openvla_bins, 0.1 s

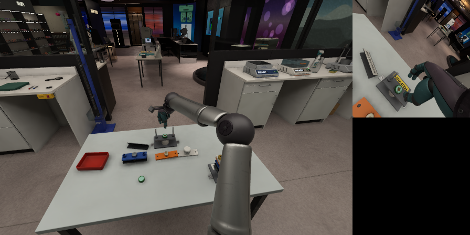R -79 40 863, 0 84 55, -44 -49 75, 41, tips 15 19 124, 24 75 125, 7 75 125, -10 40 67, -22 39 59. Base. Camera 673, 0 -84 -54

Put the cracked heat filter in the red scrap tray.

128 135 133 128 127 128 111 128 128 128 128 128 128 128 128 128 128 128 128 128 128 128 128 128 128
